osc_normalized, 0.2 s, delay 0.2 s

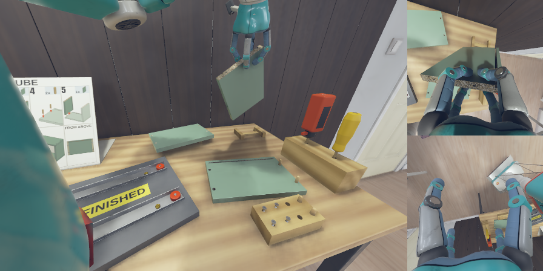R 305 -456 529, 0 0 -100, 0 100 0, 126, tips 0 -73 123, 72 0 123, 0 72 123, -72 0 123. L 538 295 310, 44 22 -87, 79 36 49, 21, tips 0 15 121, 15 0 121, 0 -19 122, -18 0 121. Base. Head 46 26. Camera 141 66 289, 63 65 -43, 72 -70 0

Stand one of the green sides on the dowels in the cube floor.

[0.000, 0.000, 0.000, 0.000, 0.000, 0.000, -1.00, 0.000, 0.000, 0.000, 0.000, 0.000, 0.000, 0.000, 0.000, 0.000, 0.000, 0.000, 0.000, 0.013, -0.086, -0.035, -0.097, 0.063, 0.187, 0.91, 0.000, 0.000, 0.000, 0.000, 0.000, 0.000, 0.000, 0.000, -0.006, 0.000, 0.000, 0.000, 0.000, 0.000, 0.000, 0.000, 0.000]
